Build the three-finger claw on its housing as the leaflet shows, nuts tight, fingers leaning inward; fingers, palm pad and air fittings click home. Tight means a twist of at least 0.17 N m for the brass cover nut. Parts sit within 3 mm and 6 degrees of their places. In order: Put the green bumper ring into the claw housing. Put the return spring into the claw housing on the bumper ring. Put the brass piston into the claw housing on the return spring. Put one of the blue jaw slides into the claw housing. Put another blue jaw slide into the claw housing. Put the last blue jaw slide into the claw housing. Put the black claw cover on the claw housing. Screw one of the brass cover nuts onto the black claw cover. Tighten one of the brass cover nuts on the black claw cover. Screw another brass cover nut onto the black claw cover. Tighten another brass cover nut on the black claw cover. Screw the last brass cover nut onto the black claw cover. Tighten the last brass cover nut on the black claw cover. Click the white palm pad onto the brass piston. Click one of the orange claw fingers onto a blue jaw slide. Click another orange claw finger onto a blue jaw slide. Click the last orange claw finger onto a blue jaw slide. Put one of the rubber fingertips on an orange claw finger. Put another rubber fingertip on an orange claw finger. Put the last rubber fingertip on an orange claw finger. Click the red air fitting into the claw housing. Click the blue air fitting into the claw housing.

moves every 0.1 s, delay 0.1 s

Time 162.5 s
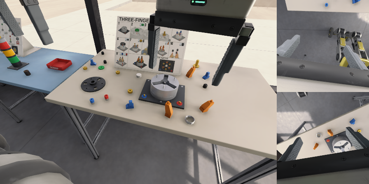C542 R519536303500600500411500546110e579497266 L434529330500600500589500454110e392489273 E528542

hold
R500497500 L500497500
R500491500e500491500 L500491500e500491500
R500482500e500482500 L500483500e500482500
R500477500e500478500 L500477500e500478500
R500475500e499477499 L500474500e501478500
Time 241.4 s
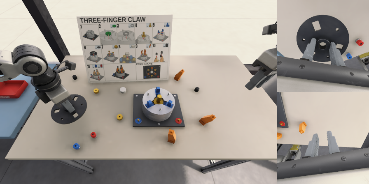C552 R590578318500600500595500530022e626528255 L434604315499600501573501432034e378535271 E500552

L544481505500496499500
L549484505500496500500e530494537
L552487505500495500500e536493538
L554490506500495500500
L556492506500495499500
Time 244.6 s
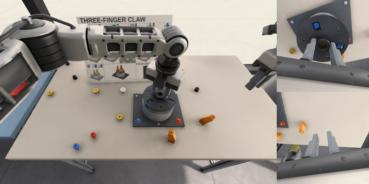C552 R590579318500600500595500530022e626528255 L519599324499600500586500450034e449537309 E500552

L500504500
L500504500
L500505500
L500505500
L500505499
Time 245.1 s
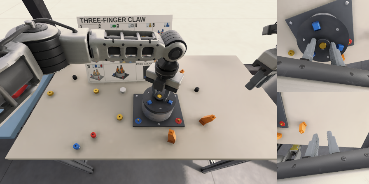C552 R590579318500600500595500530022e626528255 L519602324499600500586500450034e449539309 E500552

L500505499
L500503500
hold
hold
L500499500500500500510
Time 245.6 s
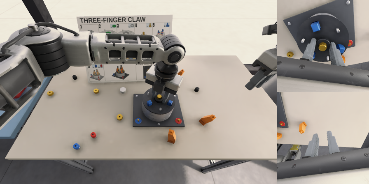C552 R590579318500600500595500530022e626528255 L519604324499600500586500449034e450540308 E500552

L500500500
hold
hold
hold
L498491500
L494483501
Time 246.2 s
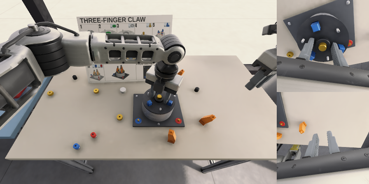C552 R590579318500600500595500530022e626528255 L519604324499600500586500449044e450540308 E500552

L483481503500497500500
L470483505500494500503
L456487507500492500500e457491499
L448491508500490500500e452491496
L444493509500488500500e451494492
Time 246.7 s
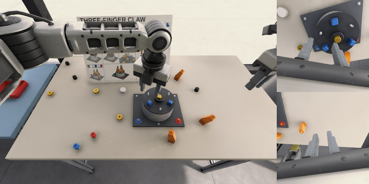C552 R590579318500600500595500530022e626528255 L506595326500600500590500456047e436535309 E500552

L443495509499486500500e449496487
L443497509499484500500
L443499509500482500500
L444500509500481501500
L444501509500479501500
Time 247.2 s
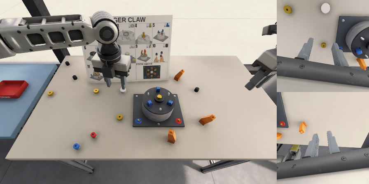C552 R590579318500600500595500530022e626528255 L478593330500600500598500480047e409533301 E500552

L443501509500478500500e466498476
L443502509500478500500e469498475
L443503510500478500500e472497475
L443504510500478500500
L444505510500479501500
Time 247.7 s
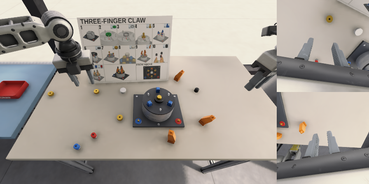C552 R590579318500600500595500530022e626529255 L446594335500600500598500521047e390533287 E500552

L444507509500481501500
L444510509500483500500
L445512509500484500500
L447516509500487501500
L452521508500489501500e497503495
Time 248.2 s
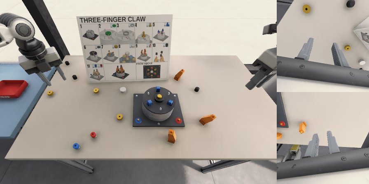C552 R590578318500600500595500530022e626528255 L411598341501600500582500558047e381534276 E500552

L462525506501491500500
L472526504501493500500
L484524502500495501500
L494518502500497501500
L498510501
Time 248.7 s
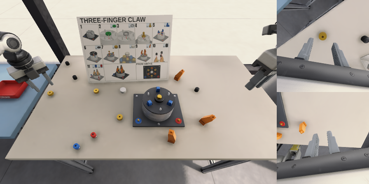C552 R590579318500600500595500530022e626528255 L393611344500600500571500570047e381538275 E500552

hold
hold
hold
L502504499
L502509499501500499500
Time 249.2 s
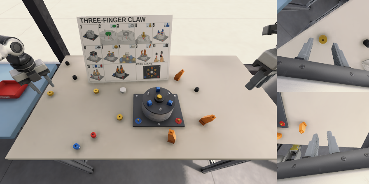C552 R590579318500600500595500530022e626528255 L392614344500600500571500571047e381539276 E500552

L502515500
L500517500
L500514500
L500509500
L500505500
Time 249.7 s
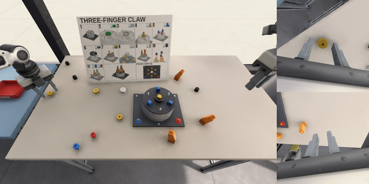C552 R590579318500600500595500530022e626528255 L393621344501600501571499571047e382542276 E500552

L500503500
hold
hold
L500500500500500500460
L500500500500500500460
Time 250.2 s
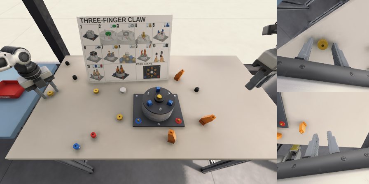C552 R590579318500600500595500530022e626528255 L393623344501600501571499571047e383543276 E500552

L500500500500500500467
hold
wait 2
L501490500
L503479499
L509472498
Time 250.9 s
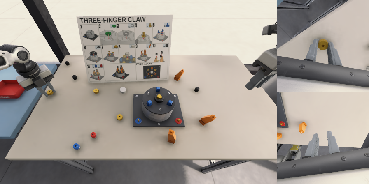C552 R590579318500600500595500530022e626528255 L393620344501600501571499571024e382542276 E500552

L516470496499501500500
L525471494e497486498
L533475492500501500500
L542478489500502500500
L549480488499503500500
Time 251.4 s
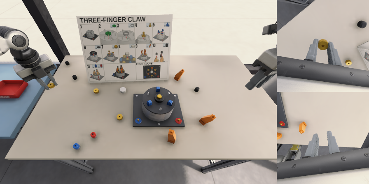C552 R590578318500600500595500530022e626528255 L406604340500600501572499570024e380536274 E500552

L554484487499503500500
L555487486500503500500
L555489486500504500500e513495518
L556490486499504499500
L557492486499504499500
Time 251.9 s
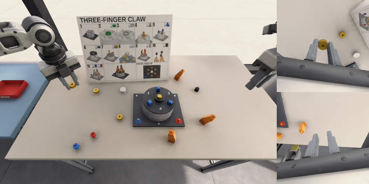C552 R590578318500600500595500530022e626528256 L436596333500600500576500565024e385533281 E500552

L557494485500505500500
L556495485500505500500
L556496486500504500500
L557497486500504500500e537499526
L557497486500504499500e540498524
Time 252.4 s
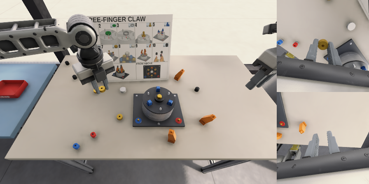C552 R590578318500600500595500530022e626528256 L468593325499600500581500558024e400534295 E500552

L556497486500504499500e545500522
L556498486499503500500e546501519
L557499485500503500500e550501516
L556499485e552500512
L552500487500502499500
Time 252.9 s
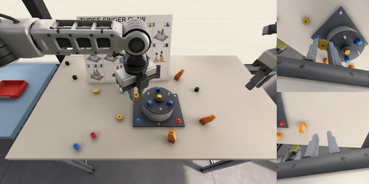C552 R590578318500600500595500530022e626528255 L500592317499600500585501553024e426534307 E500552

L546500489500502499500
L534500491
L522500494500501499500
L511501497
hold
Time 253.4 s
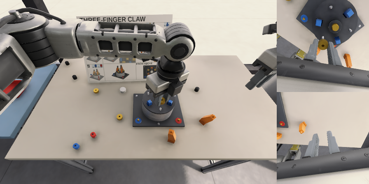C552 R590578318500600500595500530022e626528256 L519592312500600500586500551024e446535309 E500552

hold
hold
L499502499
L499506498501500501500
L499509499
L500510500
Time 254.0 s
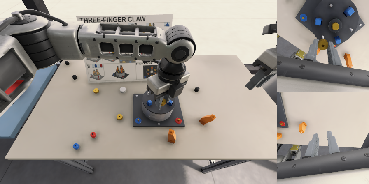C552 R590578318500600500595500530022e626528255 L519594312500600500586500551024e447535309 E500552

L500511500
L500511500
L500508500
L500505500
L500504500
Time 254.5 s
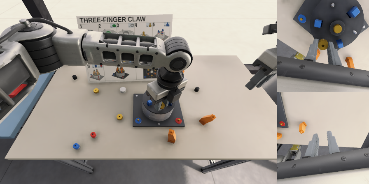C552 R590578318500600500595500530022e626528255 L519599312499600500586500551024e447538309 E500552

L500504500
L500504500
L500503500
L500503500
L500503500
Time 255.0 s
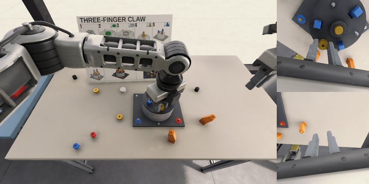C552 R590578318500600500595500530022e626528255 L519601312499600500586500551024e447540309 E500552

L500502500
hold
hold
L500500500500514500500
L500500500500530500500e501496500
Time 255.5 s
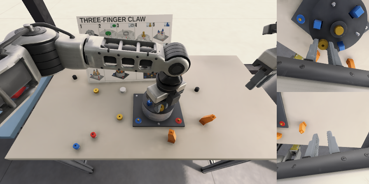C552 R590578318500600500595500530022e626528256 L519602312500600500586500551024e448540309 E500552

L500500500499542500500
L500500500499550500500
L500500500500553500500e501495501
L500500500500554500500
L500500500500554501500
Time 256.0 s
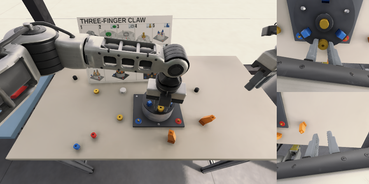C552 R590579318500600500595500530022e626529255 L519603312500600500599500483024e448539309 E500552

L501500500500553500500
L501500500499553500500e501496500
L501500500500554500500
L501500500500554500500
L501500500499554500500e501497500
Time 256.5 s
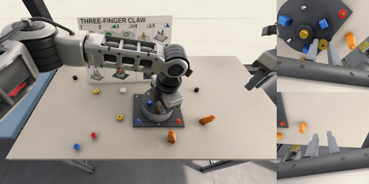C552 R590579318500600500595500530022e626529255 L519603312500600500527500404024e448537309 E500552

L501500500500553500500
L501500500500553500500
L501500499499554500500
L501500499499554500500e501496501
Re500505501 L501500499499554500500
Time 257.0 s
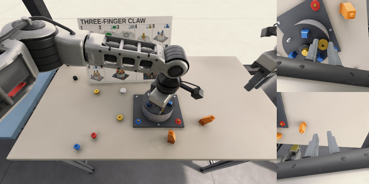C552 R590580318500600500595500530022e626529255 L519604312499600500431500427024e448537309 E500552

L501500499500554500500
L501500499500553500500
L500500499499553500500
L500500499499554500500
L500500499499554500500e500499500
